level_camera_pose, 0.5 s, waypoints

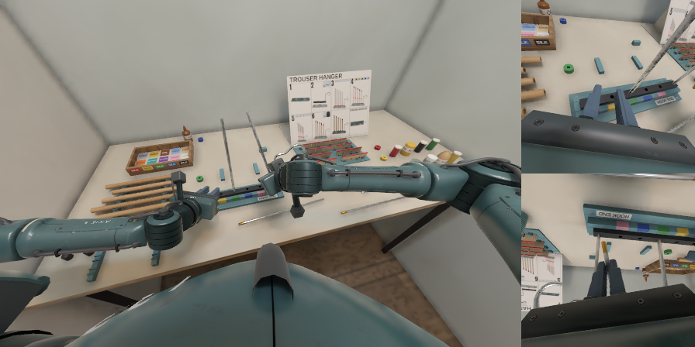R 34 383 363, -22 70 68, -85 20 -48, 7. L -153 424 338, 17 49 86, 98 0 -19, 24. Base. Head 3 46. Camera 1288, 0 72 70, 100 0 0
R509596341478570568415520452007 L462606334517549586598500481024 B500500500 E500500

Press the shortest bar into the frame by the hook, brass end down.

R501599345478554581404505471000 L462606334516549586598500482024 E501500
